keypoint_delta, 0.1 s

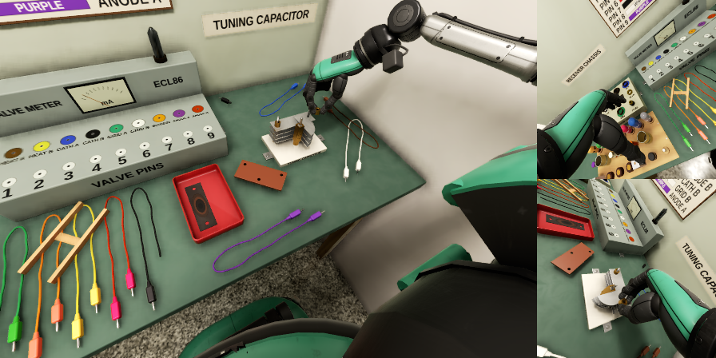R 147 336 456, -1 100 -1, -97 0 26, 6, tips 15 36 124, 24 58 126, 6 57 126, -10 42 58, -22 41 53. L -454 188 -26, 0 100 0, 46 0 -89, 96, tips 15 12 123, 21 -106 124, 4 -106 125, -13 -107 122, -28 -104 102. Base. Head -28 47. Camera 1259, 6 81 58, 100 -7 0

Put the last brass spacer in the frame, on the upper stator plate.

R493499523492500503506500503t501506498i499496499m500497499r500500500l500500500 L500500500 B500500500
